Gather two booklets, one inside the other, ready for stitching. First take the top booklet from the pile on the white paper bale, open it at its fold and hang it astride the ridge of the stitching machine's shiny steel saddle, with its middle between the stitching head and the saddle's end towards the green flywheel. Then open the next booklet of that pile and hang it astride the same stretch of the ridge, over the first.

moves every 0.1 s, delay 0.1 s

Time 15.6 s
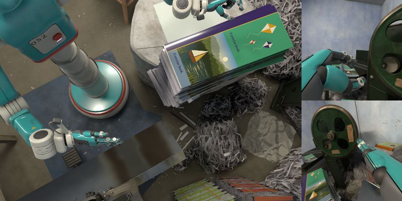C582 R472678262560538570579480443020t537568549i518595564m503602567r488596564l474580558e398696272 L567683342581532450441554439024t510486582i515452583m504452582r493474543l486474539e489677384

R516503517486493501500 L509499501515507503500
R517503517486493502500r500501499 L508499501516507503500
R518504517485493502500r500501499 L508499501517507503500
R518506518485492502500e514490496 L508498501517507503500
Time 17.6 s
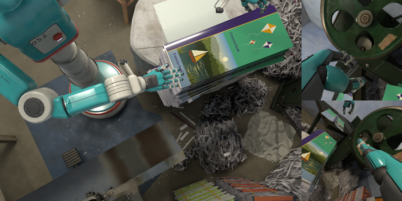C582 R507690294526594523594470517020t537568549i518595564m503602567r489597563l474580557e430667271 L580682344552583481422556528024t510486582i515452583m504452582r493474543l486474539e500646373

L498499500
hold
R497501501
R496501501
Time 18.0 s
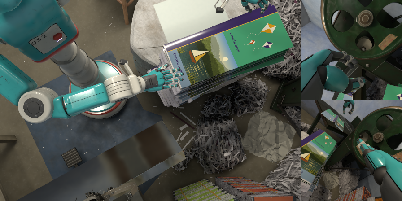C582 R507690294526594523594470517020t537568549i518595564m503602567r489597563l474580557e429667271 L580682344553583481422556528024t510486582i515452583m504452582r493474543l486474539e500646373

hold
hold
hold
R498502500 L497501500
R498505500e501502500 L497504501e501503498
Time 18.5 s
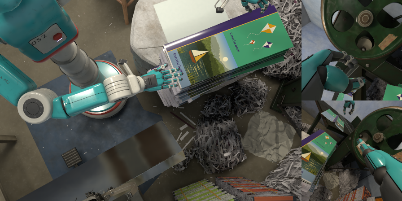C582 R507690294526594523594470517020t537568549i518595564m503602567r489597563l474580557e429667271 L580682344553583481422556528024t510486582i515452583m504452582r493474543l486474539e500646373

R498509501e501506499 L498509501e501507497
R499513501e502511499 L498513500e501512497
R499517500e502516499 L498517500e501515498
R498521500e501520499 L498521500e501519498
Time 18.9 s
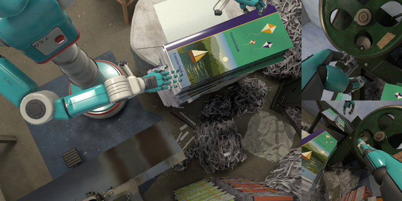C582 R507696295526594523594470517020t537568549i518595564m503602567r489597563l474580557e429672270 L580688344553583481422556528024t510486582i515452583m504452582r493474543l486474539e501650372

R498525500e501521499 L498525500e502521498
R498527500e501522499 L498527501e502522498
R498524500e501521499 L498523501e501520498
R498521501e501520499 L497520500e501519499
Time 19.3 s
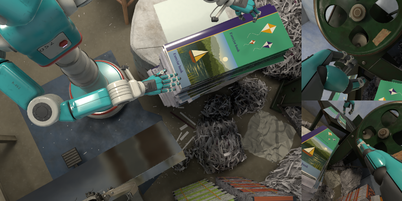C582 R507707294526594523594470517020t537568549i518595564m503602567r489597563l474580557e429681269 L580699344553583481422556528024t510486582i515452583m504452582r493474543l486474539e501660371

R498521501e502519499 L497520500e501519499
R498520500e502518498 L498519500e501518498
R498520500e502519498 L498520500e501519498
R498522501e502520499 L498521500e501520499
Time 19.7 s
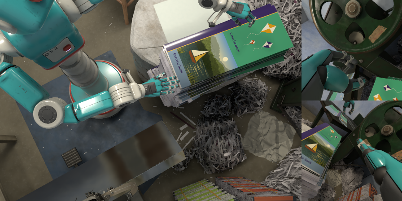C582 R507714294526594523594470517020t537568549i518595564m503602567r489597563l474580557e430687268 L580706344552583481422556528024t510486582i515452583m504452582r493474543l486474539e501665371

R499520501e502519499 L498519500e501518499
R499520500e502519498 L498519500e501518499
R498520500e502520498 L498520500e501519499
R498520500e501519498 L498520500e501518499
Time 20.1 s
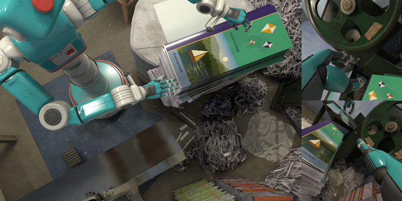C582 R507724294526594523594470517020t537568549i518595564m503602567r489597563l474580557e430698267 L580716344553583481422556528024t510486582i515452583m504452582r493474543l486474539e502676370

R498520501e502518498 L497519500e501517499
R498520501e502519498 L497519500e500518499
R499521500e502521498 L498521501e501520499
R499520500e502520498 L498520501e501520499
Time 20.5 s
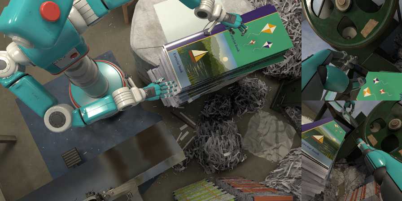C582 R507733294526594523594470517020t537568549i518595564m503602567r489597563l474580557e430707266 L580725344553583481422556528024t510486582i515452583m504452582r493474543l486474539e502684370

R498521500e502520497 L498521500e501520499
R498522500e501521497 L498521500e501520498
R498524500e502522498 L498523500e501521498
R498523501e502521498 L498522500e501520499
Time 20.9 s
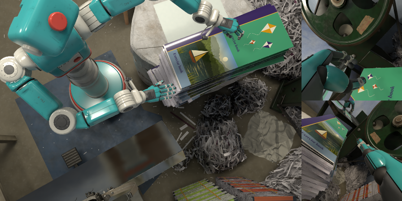C582 R507742294526594523594470517020t537568549i518595564m503602567r489597563l474580557e431716265 L580734344553583481422556528024t510486582i515452583m504452582r493474543l486474539e502692369

R499520501e502520498 L498520500e501519499
R499520500e502520498 L498520500e501519499
R498519501e502519497 L498519500e501518499
R498520501e502519497 L498519501e501518499
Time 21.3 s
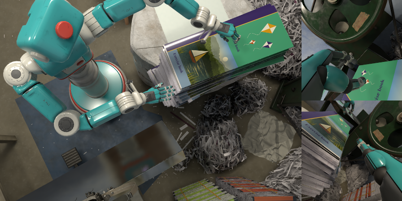C582 R507751294526594523594470517020t537568549i518595564m503602567r489597563l474580557e431725263 L580743344552583481422556528024t510486582i515452583m504452582r493474543l486474539e502700369

R498521500e502520497 L498519501e501519499
R499520500e502520497 L498520500e501519499
R499518501e502518497 L498518500e500517499
R498514501e502516496 L498514500e500515499
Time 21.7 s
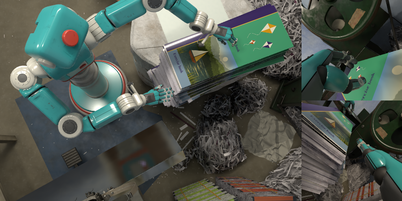C582 R507758294526594523594470517020t537568549i518595564m503602567r489597563l474580557e432731262 L580750344553583481422556528024t510486582i515452583m504452582r493474543l486474539e503706369

R498510500e502511497 L498509500e500510499
L498504501e500505499
Le499501500
hold
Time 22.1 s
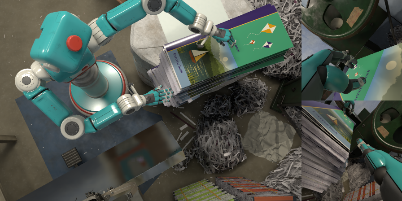C582 R507761295526594523594470517020t537568549i518595564m503602567r489597563l474580557e432736261 L580753344553583481422556528024t510486582i515452583m504452582r493474543l486474539e502710368

L498501500
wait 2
L498508500
L499515500
L499518500
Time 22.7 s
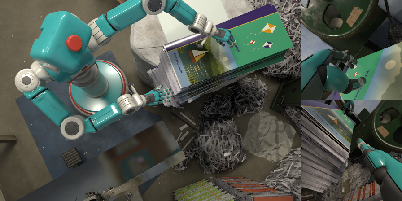C582 R507761294526594523594470517020t537568549i518595564m503602567r489597563l474580557e432736261 L579755344553583481422556528024t510486582i515452583m504452582r493474543l486474539e503712368

L499516500
L498512500
L498508500
L498505500
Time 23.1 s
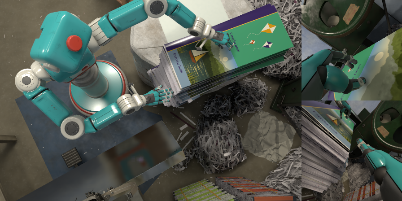C582 R507761294526594523594470517020t537568549i518595564m503602567r489597563l474580557e432736261 L580761344553583481422556528024t510486582i515452583m504452582r493474543l486474539e504716368

L498504501
hold
Lt500503500
L499502500
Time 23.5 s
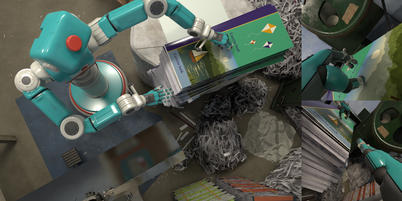C582 R507761294526594523594470517020t537568549i518595564m503602567r489597563l474580557e432736261 L580762344553583481422556528021t510483582i515452583m504452582r493474543l486474539e504717368

Lt500505500
hold
Lt501506501
L498503500
L498505500
Lt501507501
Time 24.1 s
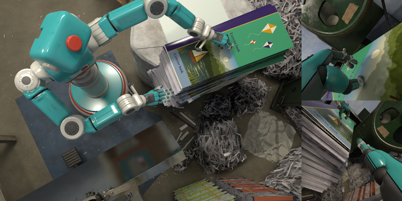C582 R507761295526594523594470517020t537568549i518595564m503602567r489597563l474580557e432736261 L580762344553583481422556528021t510483581i515452583m504452582r493474543l486474539e504717368

Lt501509502
Lt501510502
Lt501511502
Lt501512502
L497503500t501513502
L495502499t501514502
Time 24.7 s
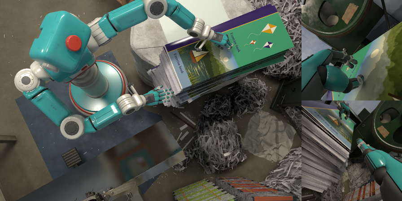C582 R507761295526594523594470517020t537568549i518595564m503602567r489597563l474580557e432736261 L579763344553583481422556528020t509481581i515452583m504452582r493474543l486474539e504717368

L492502498t502515501
L489502498t502517501
L484502498t503517501
L480502498t503518501
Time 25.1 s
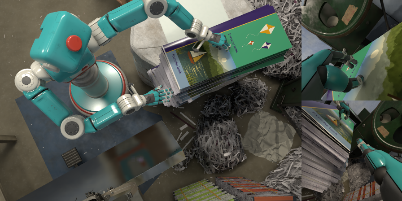C582 R507761295526594523594470517020t537568549i518595564m503602567r489597563l474580557e432736261 L577762343553583481422556528020t509482582i515452583m504452582r493474543l486474539e504714368

L477502497t503518501
L474503496t503519500
L472503496
L470503496t503519500
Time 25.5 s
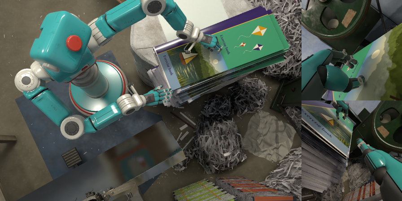C582 R507761294526594523594470517020t537568549i518595564m503602567r489597563l474580557e432736261 L567762341553583481422556528021t510483582i515452583m504452582r493474543l486474539e502707366

L470503496t503519500
L471504496
L472504496t502519500
L474503496t502520500
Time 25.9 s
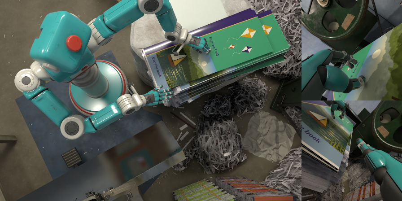C582 R507761295526594523594470517020t537568549i518595564m503602567r489597563l474580557e432736261 L554762339553583481422556528022t511484582i515452583m504452582r493474543l486474539e499700365

L477503496
L481504497
L486504498t501520499
L491503499
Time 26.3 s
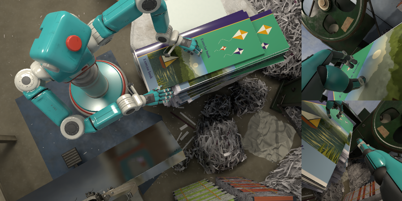C582 R507761295526594523594470517020t537568549i518595564m503602567r489597563l474580557e432736261 L547762338553583481422556528023t510485582i515452583m504452582r493474543l486474539e498697364

L495501500
L497498501
L497494501t501517499
L498492501t500513499
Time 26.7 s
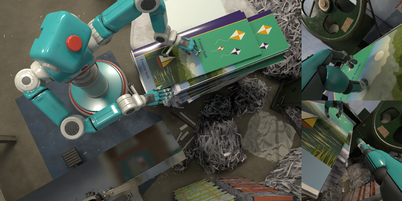C582 R507761294526594523594470517020t537568549i518595564m503602567r489597563l474580557e432736261 L546760337553583481422556528033t511494582i515452583m504452582r493474543l486474539e497695364

L498494501t500507499
L497496503499501498500t499499500
L494498509498504496500t499489501
L490499516497507495500t499486501
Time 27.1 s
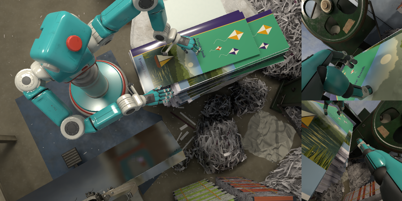C582 R507761294526594523594470517020t537568549i518595564m503602567r489597563l474580557e432736261 L545758339554581479424558529037t511498582i515452583m504452582r493474543l486474539e495694365

L486500522496510493500t499488500
L484501526495512491500
L482502529494514490500
L481502530494515490500
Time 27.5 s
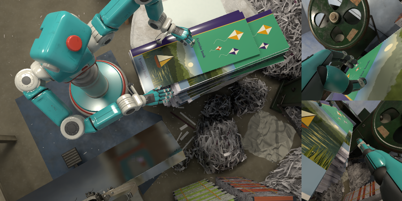C582 R507761295526594523594470517020t537568549i518595564m503602567r489597563l474580557e432736261 L540758348558574466435568535025t510487582i515452583m504452582r493474543l486474539e493696371

L481502528494514490500
L483501526494513491500
L486501521496511493500
L489501515497508495500
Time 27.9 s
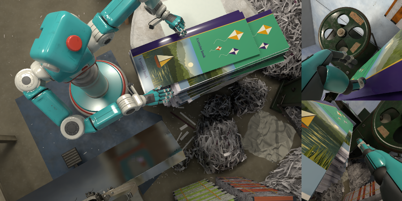C582 R507761295526594523594470517020t537568549i518595564m503602567r489597563l474580557e432736261 L532758360558561447455579541025t510487582i515452583m504452582r493474543l486474539e494704377

L493501508498505497500
L497501503
hold
hold
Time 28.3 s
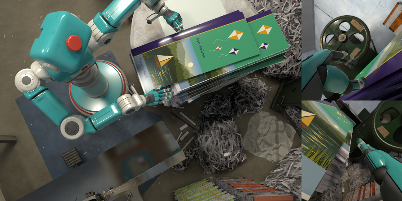C582 R507761294526594523594470517020t537568549i518595564m503602567r489597563l474580557e432736261 L531758362557559443458581541025t510487582i515452583m504452582r493474543l486474539e494706378

R502507511497496499500 L496505500
R507513521495493498500e512499513 L493509499
R509517528494491497500 L494510498
R509518528494491497500 L497509498
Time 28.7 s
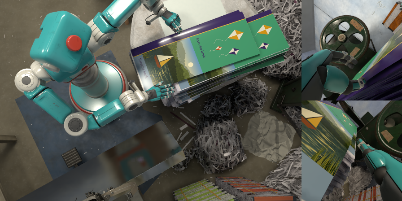C582 R510766302526594520591469527020t537568549i518595564m503602567r489597563l474580557e436737266 L529761362558559443458581541025t510487582i515452583m504452582r493474543l486474539e495708379

R506516522496494498500 L499507499
R503512514 L499505500
R501510508499499500500
R500508506 L499501500
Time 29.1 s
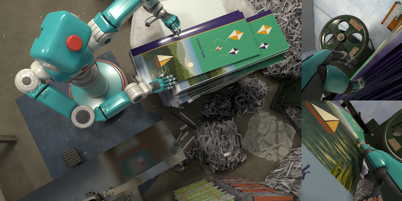C582 R512772308526595518589469533020t537568549i518595564m503602567r489597563l474580557e440739271 L529763361558559443458581541025t510487582i515452583m504452582r493474543l486474539e496710379

R500506505
R499505503
R499504501
Rm500499501
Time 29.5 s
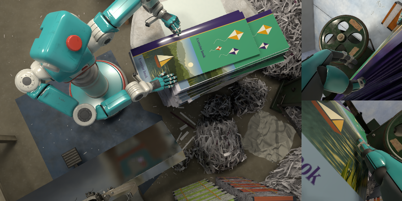C582 R512773310527595518589469533020t537568549i518595564m503602566r489597563l474580557e440740273 L529763361558559443458581541025t510487582i515452583m504452582r493474543l486474539e496710379

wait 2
Rr499500500
Rm499498502
Rm499497502r499499500 L498501500
hold
Rm499497503r500498501
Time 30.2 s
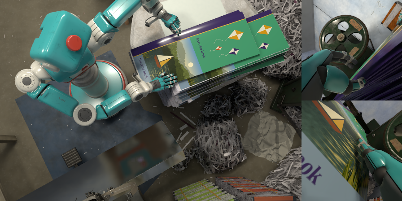C582 R512773310527595518589469533020t537568549i518595564m503602566r488597563l474580557e440740273 L529763361558559443458581541025t510487582i515452583m504452582r493474543l486474539e496710379

Rm500497504r500498502
Rr500498503
Rr500497503
R498502500r500498503 L499500500
R498503501 L499499500
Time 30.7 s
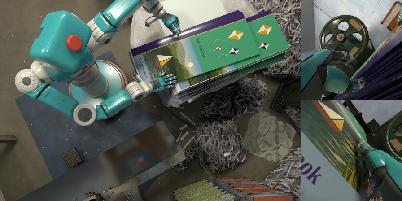C582 R512773310527595518589469533020t537568549i518595564m503602566r488596564l474580557e440740273 L529763361558559443458581541025t510487582i515452583m504452582r493474543l486474539e496710379

R498503503m500497504
R499502506r501497503
R499502510m500496505
R498502515m501495505
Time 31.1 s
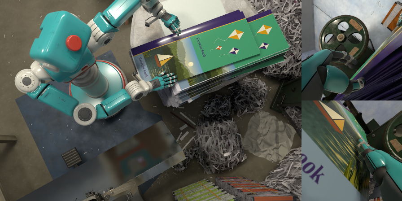C582 R513774312527595517589468533020t537568549i517595564m502602566r487596563l474580557e441741274 L529763361558559443458581541025t510487582i515452583m504452582r493474543l486474539e495710379

R498502518
R498502520r502497504
R498502520m504495505
R498502519m505495505 Lt503498500
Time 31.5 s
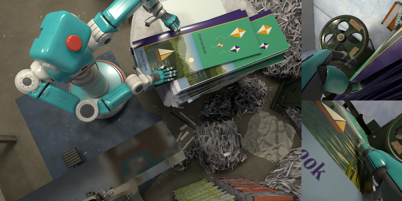C582 R512774319527595518589468533020t537568549i517595564m499602566r488596564l474580557e443742277 L529763361558559443458581541026t508488582i515452583m504452582r493474543l486474539e495710379

R498503516m506495505r502497504
R498503513 Lt504497500
R497502508m505495505r503496504
Rm505495506r503497503 Lt504496500
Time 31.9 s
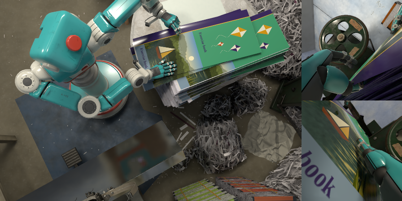C582 R512774323528595517589468533020t537568549i517595564m502601567r487596564l474581557e444742280 L529763361558559443458581541026t508488582i515452583m504452582r493474543l486474539e495710379

Lt505496500
Rm505495506r503496504
Rr502496504
R498504501 L499498500t505496500
L499495500t506495500
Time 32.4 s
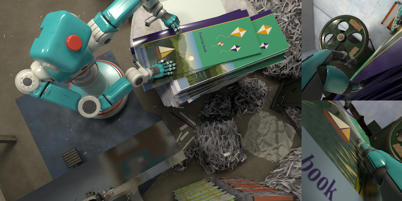C582 R512774324527595518589468533020t537568549i517595564m503602567r489596564l474581557e444743280 L529763362558559443458581542025t508487582i515452583m504452582r493474543l486474539e495709379

R498504502m504494506 L499493499
Rl499500499 L501493498
L504495498
Rm503493507r501495505l499500499 L508497497t500498500
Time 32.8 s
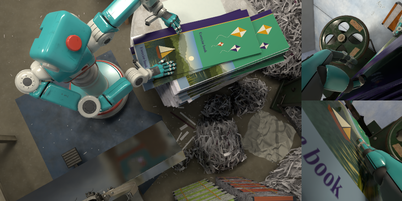C582 R512774324528594518589468533020t537568549i518595564m503602566r489596563l474581557e444743280 L529760361558559443458581541022t514484582i515452583m504452582r493474543l486474539e495707378

Rl499500499 L512498499t499499500
Rm503492507r500495505l499500498 L516499501500501500500t498499500
Rl499500498 L519500504500503500500t497500500
Ri500499500m503492508r500495505l499500498 L522500506500504500500
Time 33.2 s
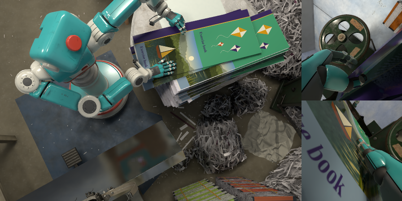C582 R512774324528594518589468533020t537568549i518595564m503602566r489596564l474581557e444743280 L536759361557559442459581542022t513484582i515452583m504452582r493474543l486474539e495708378

Rl499501497 L524500507500504500500t497500500
Rr500495506l499501496 L523500507500504500500t498500500
Rl498502495 L519501507500503499500t498500500
Ri500500501l499501497 L514501505500503499500
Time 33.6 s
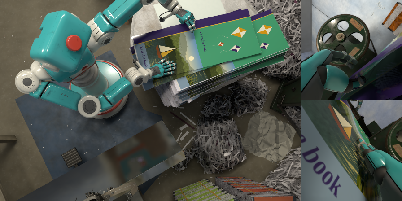C582 R512774324528594518589468533020t537568549i518594563m504602566r489596564l473581556e444743280 L546759364553559439461581544024t510485582i515452583m504452582r493474543l486474539e497714379

Rl501499501 L507500503t499500500
Rm502491509l501499503
Rr499495505
Rl500499502
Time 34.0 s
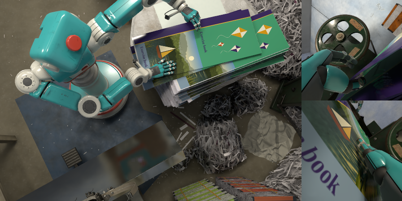C582 R512774324528594518589468533020t537568549i518595564m504602566r489596564l473581555e444743280 L549759365552558438463581545025t509487582i515452583m504452582r493474543l486474539e497716379

Rl500500501
hold
Rm501490509r498495506
Rl500500499 Lt500493499i500505500m500504500
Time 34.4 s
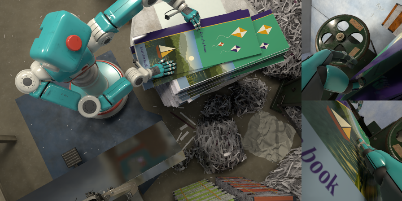C582 R512774324528594518589467533020t537568549i518595564m504602566r489596564l473581556e444743280 L549759365552558438463581545025t509487582i515452583m504452582r493474543l486474539e497716379

Rl500501499 L498501501
Rr498496504 L497501502t501494500m500504500
Rm501490510l500501499 L497501503t501496500i500505500m500504500
R498503500 L496501503t500496500i500505500m500504500
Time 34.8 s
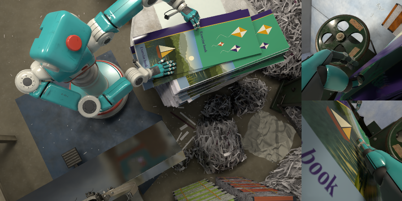C582 R512774324528594518589467533020t537568549i517595564m503601567r489595565l473582555e444743280 L548759365552558438463581545015t510482582i515457583m504456582r493474543l486474539e497716379

R498499500r498496504 L497501503t500495500i500505500m500504500
R498494500r498496503 L498501502t500495500i500505500m500504500
R496490497501501502500r498497502 Lt500495500i500505500m500504500
R493488490502503502500m500494505r498498500 Lt500494499i500505500m500504500
